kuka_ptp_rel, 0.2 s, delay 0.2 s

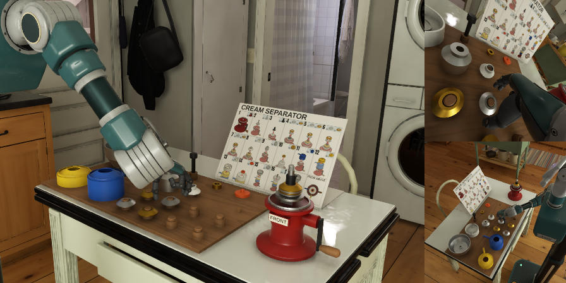R joints 5 42 -44 114 -4 -81 82, 413 -194 823, -1 -1 -100, 87 -49 0, 77, tips 15 1 124, 23 93 126, 6 93 126, -10 40 66, -21 39 60. Torso joints 815. Camera -517 -962 1329, 80 53 -27, 56 -83 2

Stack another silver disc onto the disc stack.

PTP_REL {A1 -0.32, A2 -0.46, A3 -0.23, A4 -1.53, A5 -0.70, A6 1.36, A7 0.35}
GRIP(56.5)
SET_thumb({thumb_x 0.0, thumb_y 7.6, thumb_z 0.0})
SET_index({index_x 0.0, index_y -8.3, index_z 0.0})
SET_middle({middle_x 0.0, middle_y -8.6, middle_z 0.0})
